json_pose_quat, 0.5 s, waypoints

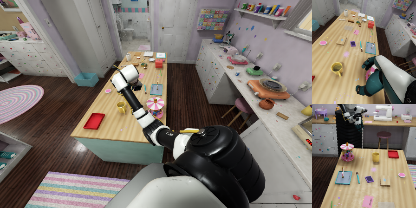R 572 -318 340, 23 27 -93, 43 -89 -15, 57, tips 15 10 124, 24 82 125, 6 84 125, -10 40 66, -21 39 59. Base. Head -44 47. Camera 49 -57 803, 50 -47 -73, -69 -72 0
{"arm": {"position": [0.572, -0.318, 0.340], "rotation": [0.111, -0.961, -0.206, -0.144], "gripper": 0.057, "thumb": [0.015, 0.010, 0.124], "index": [0.024, 0.082, 0.125], "middle": [0.006, 0.084, 0.125], "ring": [-0.010, 0.040, 0.066], "little": [-0.021, 0.039, 0.059]}, "base": [0.000, 0.000, 0.000], "head": [-0.762, 0.813]}

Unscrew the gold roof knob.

{"arm": {"position": [0.519, -0.418, 0.331], "rotation": [0.047, -0.996, -0.068, -0.044], "gripper": 0.038, "thumb": [0.016, 0.026, 0.123], "index": [0.023, 0.073, 0.125], "middle": [0.006, 0.074, 0.124], "ring": [-0.010, 0.040, 0.064], "little": [-0.021, 0.039, 0.058]}}
